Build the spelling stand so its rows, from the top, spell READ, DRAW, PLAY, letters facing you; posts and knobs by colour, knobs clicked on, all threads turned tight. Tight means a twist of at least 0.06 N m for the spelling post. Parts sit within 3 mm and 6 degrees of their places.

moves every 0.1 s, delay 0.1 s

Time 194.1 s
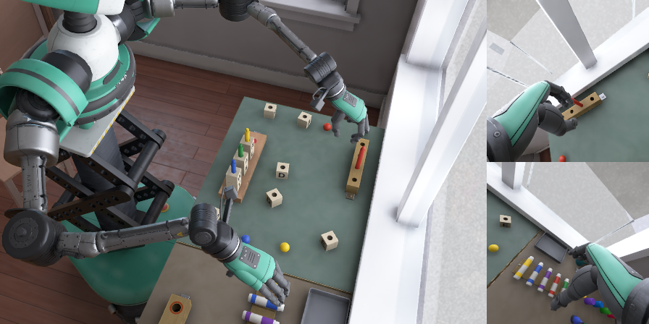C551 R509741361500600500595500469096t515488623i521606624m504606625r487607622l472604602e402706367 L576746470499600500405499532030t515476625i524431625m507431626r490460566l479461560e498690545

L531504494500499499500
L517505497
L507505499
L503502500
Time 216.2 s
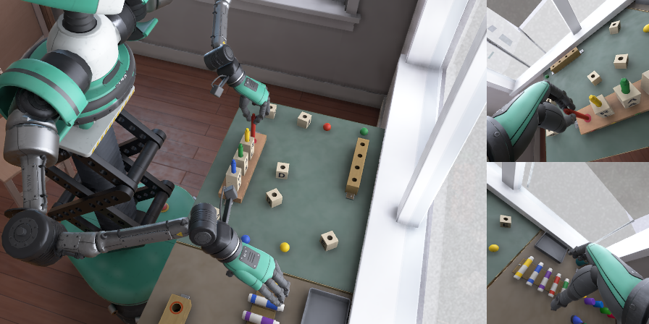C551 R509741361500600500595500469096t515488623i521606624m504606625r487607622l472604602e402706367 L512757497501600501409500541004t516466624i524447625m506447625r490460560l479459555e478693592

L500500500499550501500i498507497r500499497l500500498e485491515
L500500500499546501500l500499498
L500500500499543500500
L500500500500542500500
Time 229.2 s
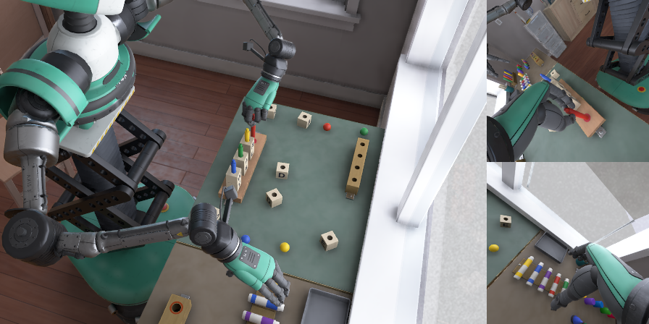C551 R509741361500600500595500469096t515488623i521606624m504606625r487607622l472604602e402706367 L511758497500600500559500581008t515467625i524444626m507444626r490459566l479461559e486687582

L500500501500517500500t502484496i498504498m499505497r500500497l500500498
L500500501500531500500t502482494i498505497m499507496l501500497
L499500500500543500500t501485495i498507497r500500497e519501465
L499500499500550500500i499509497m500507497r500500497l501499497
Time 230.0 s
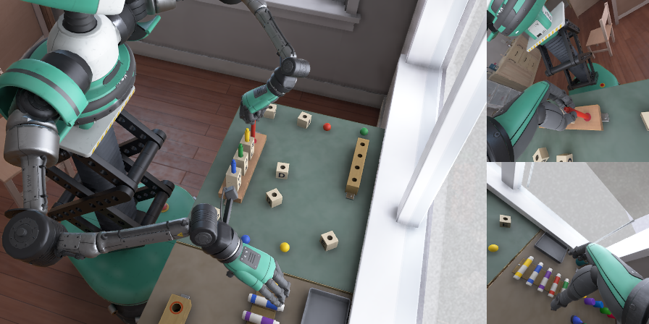C551 R509742361500600500595500469096t515488623i521606624m504606625r487607622l472604602e402706367 L511758497501600500600499492001t521463624i524444625m506450624r490460560l479460554e497688558

L499499502501540500500t491481492m500502498r500499497l500499498
L499499502501527500500t490482493i497513495m500501499l500499498
L499498502501513500500
Lt488484493i498514494m500499500r500499499l500499499
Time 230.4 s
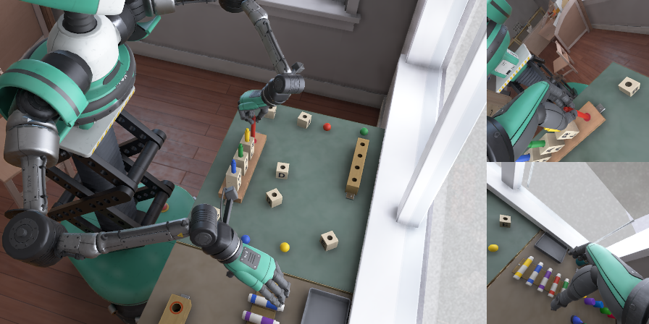C551 R509742361500600500595500469096t515488623i521606624m504606625r487607622l472604602e402706367 L511758497500600500584500446000t523460623i523443626m505452623r490459557l478459552e498687551

Lt486484493
hold
Lt494489496i497509497
Lt496496499i499503499
Lt500501500i500499500
L499497502t500501500i500498500m500498500
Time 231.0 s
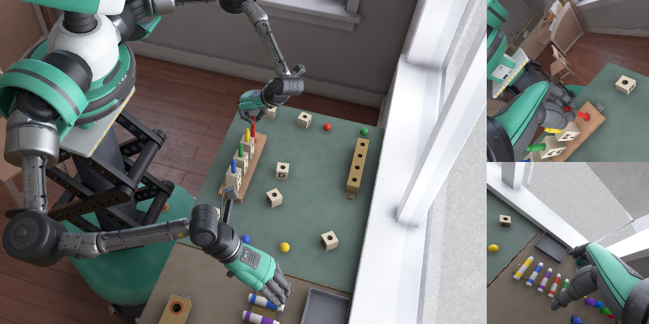C551 R509742361500600500595500469096t515488623i521606624m504606625r487607622l472604602e402706367 L511758497500600500583500445000t523461624i525444625m505452623r490458557l478458551e498687551

Lt499502500i500498500m500497500
Lt498502500i499498500m500496501
Lt497505500i500495500m500491501r500501502l500501501
Lt494513500i499489500m500480502r500501504
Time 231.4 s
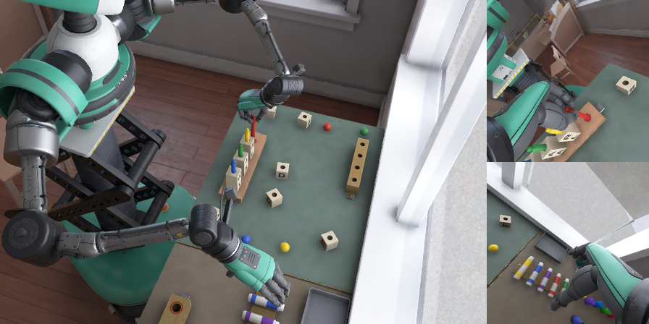C551 R509741361500600500595500469096t515488623i521606624m504606625r487607622l472604602e402706367 L511758497500600501583500445004t524464624i525441625m505449623r490458557l478459551e498687551

L500500502t491515500m501478502l501502505
Lt494508500i499494500m501488501r500501506l501501504
Lt497501500m501498501
L500495499500498500500r500500504l500500502
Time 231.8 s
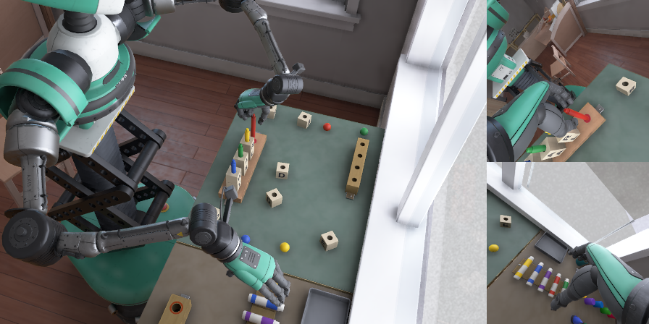C551 R509741361500600500595500469096t515488623i521606624m504606625r487607622l472604602e402706367 L511758498500600501584500445033t515477624i524431625m506428625r491460563l479461556e498687551

L500488499500494499500m500502500
L499486499500493499500m500501500l500500502
L499492499l500500502e499509506
Lr500500501e499521505
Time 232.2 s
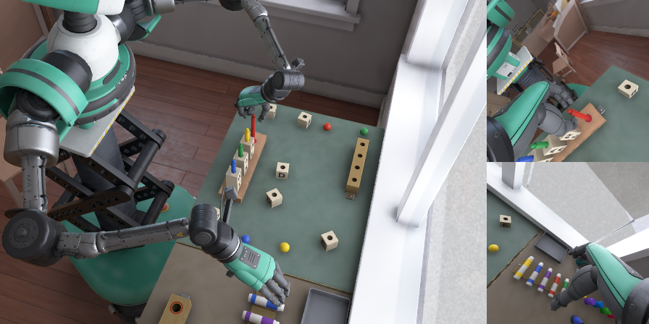C551 R509741361500600500595500469096t515488623i521606624m504606625r487607622l472604602e402706367 L511754497501600501587499450030t515475624i524431625m506431625r491460565l479461557e497686552

Le499526504
Ll500500501e498525503
L499499499500499500500t500502500i500498500m500498500e497525502
L495491491501490500500t500508500i500493500m500493500e498516498
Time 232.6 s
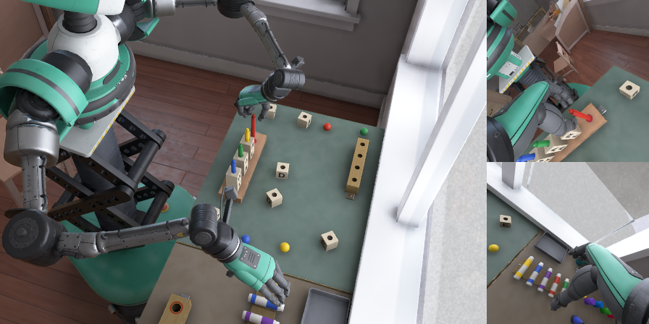C551 R509741361500600500595500469096t515488623i521606624m504606625r487607622l472604602e402706367 L511754497501600501587500451030t515475624i524431625m506431625r491460566l478461559e497697554

L490480479502478499500i500492500m500492500
L485477464503463499500
L481481453505452499500
L480488450505445501500e501500496
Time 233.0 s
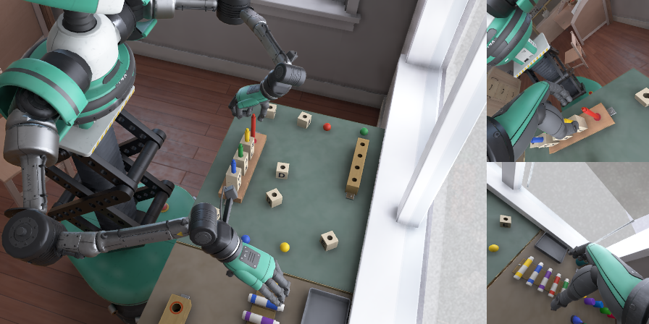C551 R509741361500600500595500469096t515488623i521606624m504606625r487607622l472604602e402706367 L507747487501600504599499486045t515483624i524423625m506423625r491460566l478461559e497699551

L480492450505442501500e500499503
L481496454504441502500e499500510
L482498458504443503500e498501513
L483500460502444504500e498499513
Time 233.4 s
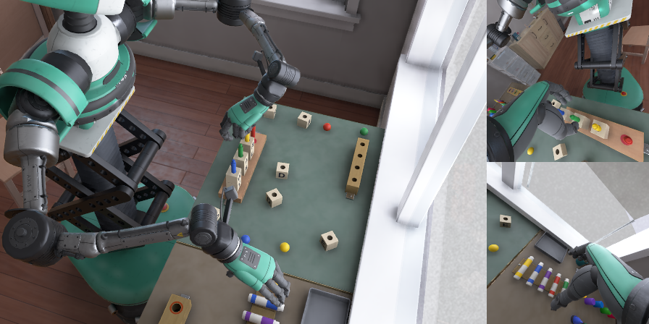C551 R509741361500600500595500469096t515488623i521606624m504606625r487607622l472604602e402706367 L499744468494599511580499561046t515483624i524423625m506422625r491460566l478461559e497699553

L484502459502443504500e498496513
L484504461500446505500e499493509
L485507465499451504500
L486509469499455504500
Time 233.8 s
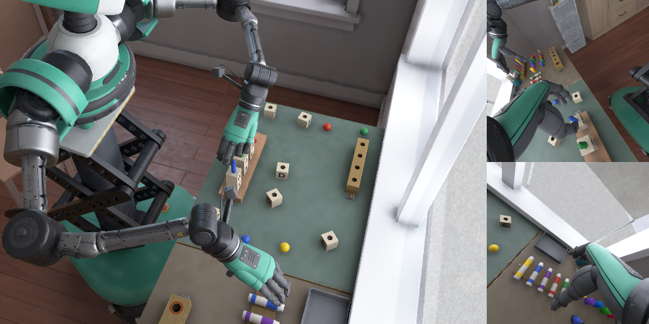C551 R509741361500600500595500469096t515488623i521606624m504606625r487607622l472604602e402707367 L492745452481598504516499599046t515483624i524423625m506422625r491460566l478461559e497696556

L486513471499458504500e502499490
L485517472498459504500e500520484
L485522472498459503500e496543478
L488530474497457502500e491554473
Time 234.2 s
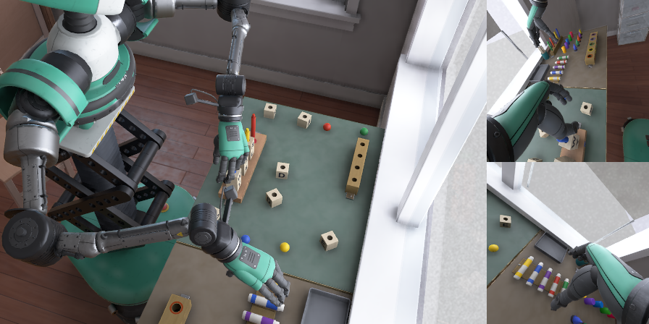C551 R509741361500600500595500469096t515488623i521606624m504606625r487607622l472604602e402706367 L486751440477597490459499591046t515483624i524423625m506422625r491460566l478461559e497703550

L490538477497456502500
L492539484497463501500
L495535491497472500500
L497527497498483500500
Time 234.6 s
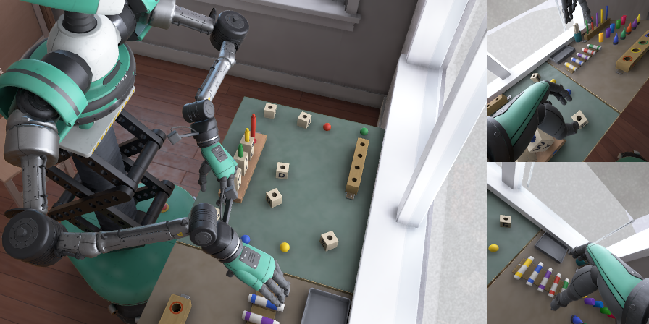C551 R509741361500600500595500469096t515488623i521606624m504606625r487607622l472604602e402706367 L483765431483595475418500557046t515483624i524423625m506422625r491460566l478461559e491720539

L498518499499490500500
L500508500
L500503500
hold
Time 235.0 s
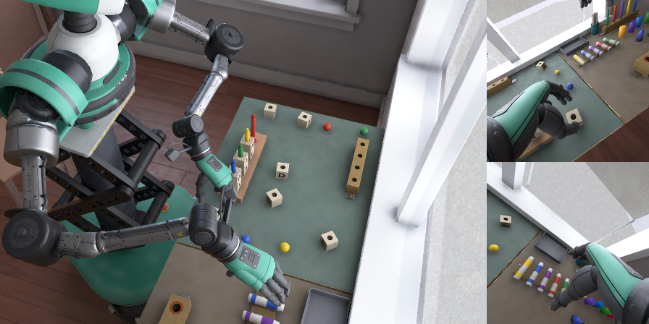C551 R509741361500600500595500469096t515488623i521606624m504606625r487607622l472604602e402706367 L483771430486595472411500546046t515483624i524423625m506422625r491460566l478461559e489724538

hold
hold
L500507501
L500514501501499500500
L500520502
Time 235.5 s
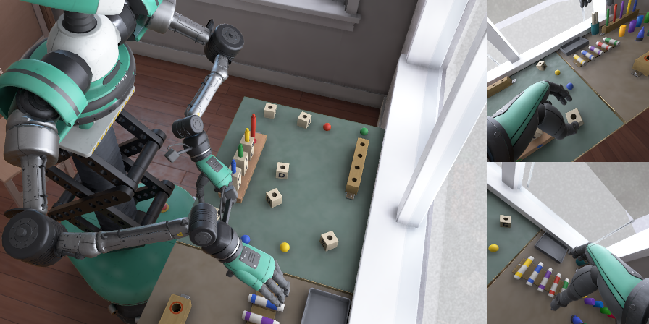C551 R509741361500600500595500469096t515488623i521606624m504606625r487607622l472604602e402706367 L483773431486595472411500546046t515483624i524423625m506422625r491460566l478461559e489725538

L500519501e497505500
L500517501e498503501
L500512500t500497500i500503500m500503500
L500506500t500495500i500505500m500505500
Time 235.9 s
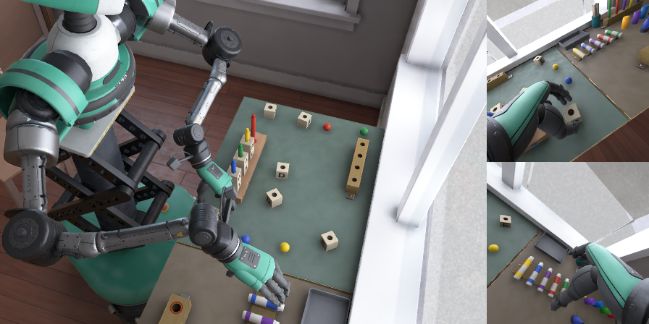C551 R509741361500600500595500469096t515488623i521606624m504606625r487607622l472604602e402706367 L483780431486595473411500545046t515483624i524423625m506422625r491460566l478461559e488727538

L500502500i500505500m500505500
Lt500496500i500505500m500505500
Lt500497500i500505500m500505500
L500500500t500497500i500505500m500505500
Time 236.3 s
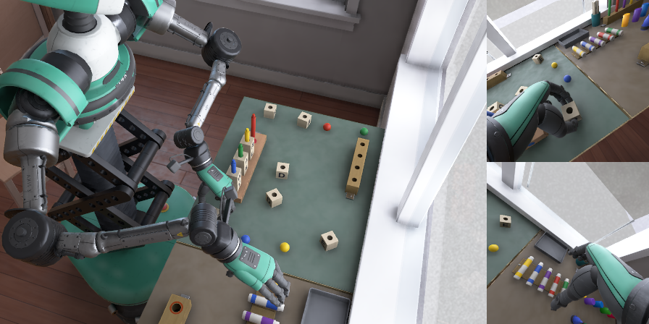C551 R509741361500600500595500469096t515488623i521606624m504606625r487607622l472604602e402706367 L483781431486595473411500545035t515478624i524429625m506429625r491460566l478461559e487727538

Lt499500500i500505500m500505500
Lt500498500i500501500m500501500
Lt500491499i499502499m500502499r500500498l501500499
Lt501485497i499504499m500504498r500500497l501500497
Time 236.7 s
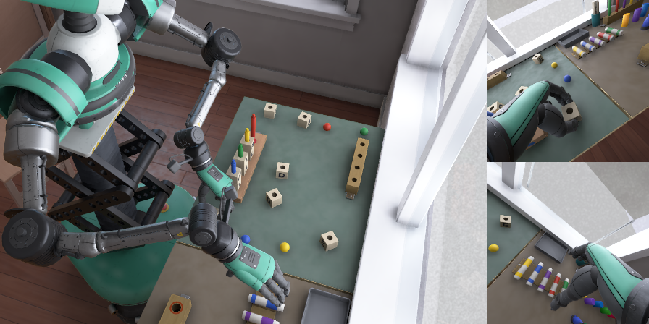C551 R509741361500600500595500469096t515488623i521606624m504606625r487607622l472604602e402706367 L483781431486595473411500545032t515479624i524432626m506432626r491460566l478461559e487727538

Li499506498m500506497
Lt501486496i499508498m500508497r499500497l501500497
L500495501t501486497i499509498r499500497
L500488501l500500498
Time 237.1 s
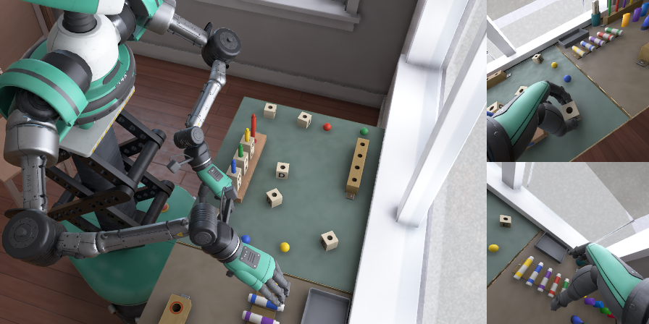C551 R509741361500600500595500469096t515488623i521606624m504606625r487607622l472604602e402706367 L483782431486595473411500545030t515476624i523432625m506432625r490460562l479460556e487727538

L500474501r500500497l500500498
L501460501500499500500e509485500
L501449504i500507498r500499497l500499498e511480501
L503444507500498500500e511478503
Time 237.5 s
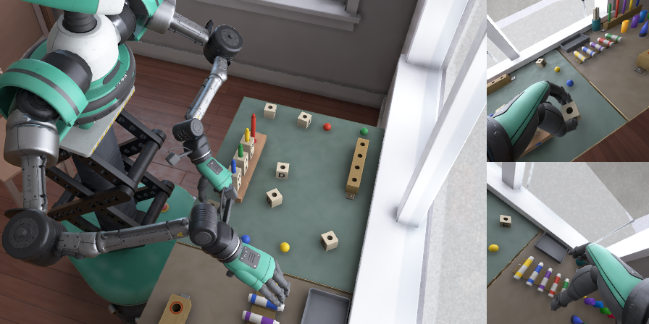C551 R509741361500600500595500469096t515488623i521606624m504606625r487607622l472604602e402706367 L483770431487595472410500544030t515477624i523432625m507432625r490460559l479460554e490722538

L505445512499498500500e510478508
L508448519500498500500m499507498r500499498l500499498e509478514
L511457527500498500500e507481523
L515469534500497500500e503484533
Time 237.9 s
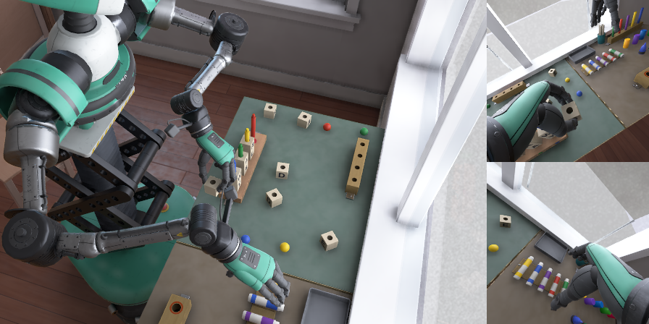C551 R509741361500600500595500469096t515488623i521606624m504606625r487607622l472604602e402706367 L485748437488595472409501542030t515477624i524432625m506432625r490459557l478459552e494713544

L518483542500497501500r500498499
L521492548500497501500
L522498552500497500500
L522500552e481489559
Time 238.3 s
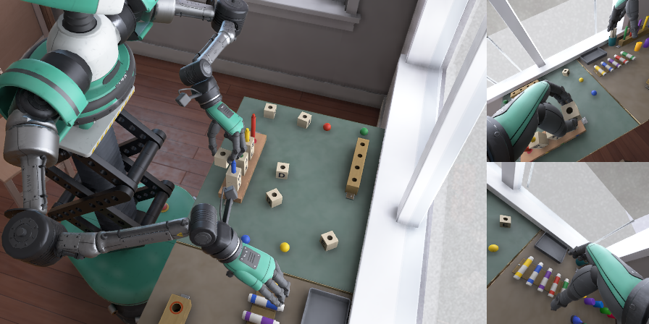C551 R509741361500600500595500469096t515488623i521606624m504606625r487607622l472604602e402706367 L493742454488595471407500538030t515477624i524432625m506432625r490457556l478459551e491710564

L522500552500498500500e477485558
L522500552500497501500e473482555
L522500553500497501500
L522500552500498500500
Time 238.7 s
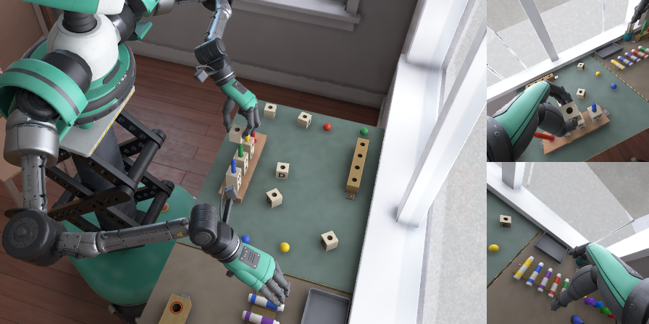C551 R509742361500600500595500469096t515488623i521606624m504606625r487607622l472604602e402706367 L502742476489595470406500535030t515477624i524432625m506432625r490457556l478459551e481703587

L520501548500498500500
L517503542
L514503531500499500500
L509504520
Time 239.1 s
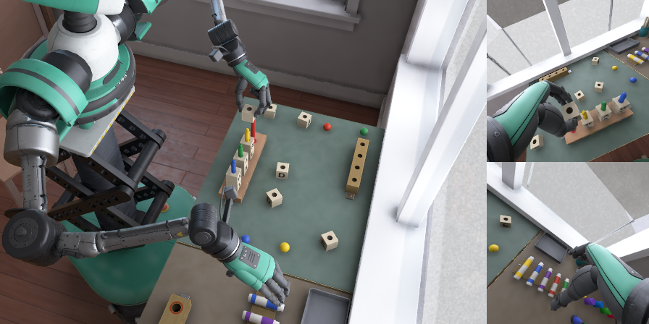C551 R509741361500600500595500469096t515488623i521606624m504606625r487607622l472604602e402706367 L509742492490595469406500533030t515477624i524432625m506432625r490457556l478459551e470698598

L505504510
hold
hold
L499500500
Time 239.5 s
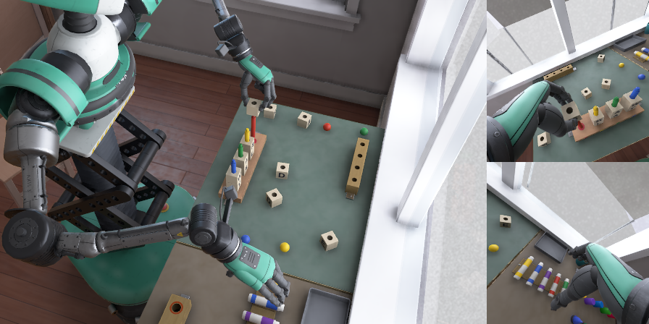C551 R509741361500600500595500469096t515488623i521606624m504606625r487607622l472604602e402706367 L512744498490595470405500532030t515477624i524432625m506432625r490457556l478459551e466696602

hold
hold
L500504500
L500509500501500500500
L500512500
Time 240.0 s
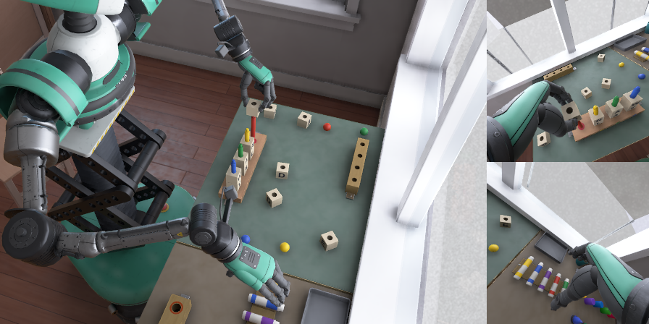C551 R509741361500600500595500469096t515488623i521606624m504606625r487607622l472604602e402706367 L512745498490595470405500532030t515477624i524432625m506432625r490457556l478459551e466696602

L500514500
L501517500
L500522500
L500528500
